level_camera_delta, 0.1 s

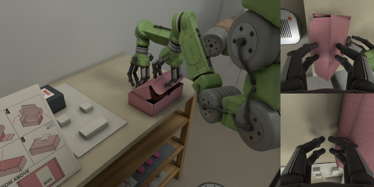R -7 555 893, -12 96 -26, 77 -8 -64, 7, tips 18 -13 147, 18 10 146, -18 13 146, -18 -13 146. L 103 460 786, -20 96 18, -73 -27 63, 45, tips 18 30 146, 18 -31 146, -18 -31 147, -18 30 147. Base. Camera 603, 1 57 82, 100 -1 0

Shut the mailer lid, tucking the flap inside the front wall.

R500501499500500500505t500500500i500504501m500500500r500500500 L494514504499500499498t500500500i500502500m500502500r500500499 B500500500
